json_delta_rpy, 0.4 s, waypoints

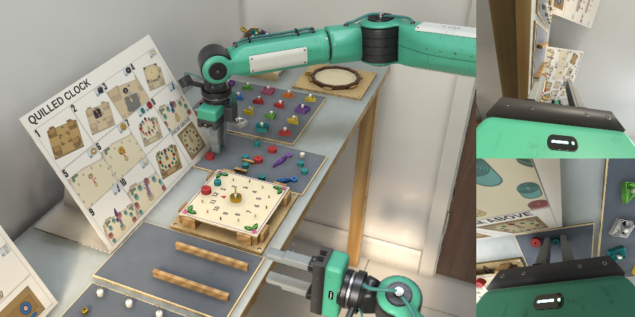R 766 -181 21, 0 1 -100, 0 -100 -1, 20. L 476 188 59, 100 1 1, -1 0 100, 44. Base. Camera 207 874 768, 36 -75 -55, -91 -42 -3

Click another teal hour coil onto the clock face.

{"right": {"position": {"x": 0.1, "y": -0.5, "z": 8.9}, "grip": 0.00}, "left": {"position": {"x": 0.1, "y": 0.0, "z": -0.1}, "rotation": {"roll": 0.1, "pitch": 0.0, "yaw": 0.0}}}
